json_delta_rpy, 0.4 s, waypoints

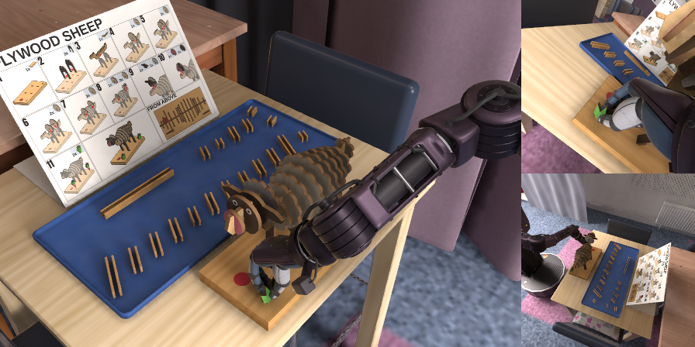R 547 136 48, -2 7 -100, 100 8 -1, 2, tips 13 33 104, 17 48 104, 3 46 101, -8 34 55, -18 33 50. Base. Camera 231 529 712, 49 -58 -65, -76 -65 0

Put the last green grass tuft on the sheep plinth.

{"arm": {"position": {"x": 0.5, "y": -0.4, "z": -2.1}, "rotation": {"roll": 0.2, "pitch": -0.6, "yaw": -0.1}, "grip": 0.07, "thumb": {"thumb_x": 0.2, "thumb_y": -2.9, "thumb_z": 0.0}, "index": {"index_x": 0.0, "index_y": 3.2, "index_z": 0.0}, "middle": {"middle_x": -0.1, "middle_y": 3.0, "middle_z": 0.0}, "ring": {"ring_x": 0.0, "ring_y": 0.3, "ring_z": 0.2}, "little": {"little_x": 0.1, "little_y": 0.2, "little_z": 0.3}}, "base": {"forward": -0.1, "left": -0.1, "turn_left": 0.0}}
